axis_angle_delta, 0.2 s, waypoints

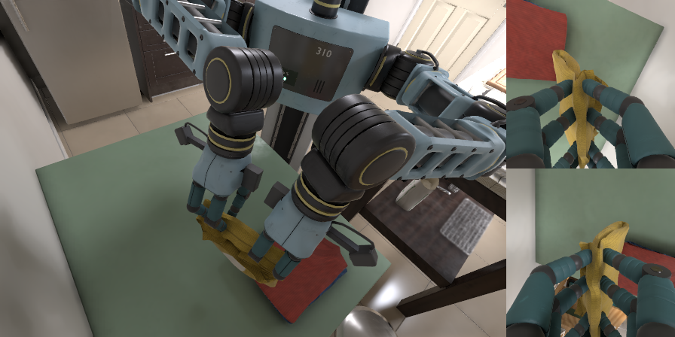R 557 -23 235, 25 0 -97, -94 24 -24, 5, tips 18 -3 129, 19 18 129, -19 15 130, -19 -6 130. L 588 81 238, 21 -13 -97, 94 -24 24, 4, tips 20 -3 128, 19 -23 130, -19 -21 130, -19 -1 129. Base. Camera 739 58 596, -64 -13 -76, -36 92 14

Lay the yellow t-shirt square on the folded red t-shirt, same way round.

right position: 0.9 1.8 -0.3; rotation: -0.01 -0.17 -0.98 6.1; gripper: 0.0; thumb: 0.1 2.1 -1.3; index: 0.0 -3.2 -1.8; middle: 0.0 -3.5 -2.2; ring: 0.0 3.3 -2.6
left position: 1.9 1.5 -0.3; rotation: -0.05 -0.26 -0.96 5.7; gripper: 0.0; thumb: -0.1 -1.9 -1.4; index: 0.0 3.5 -1.8; middle: 0.0 3.6 -1.9; ring: 0.0 -3.1 -2.5
base: 0.0 0.0 0.0
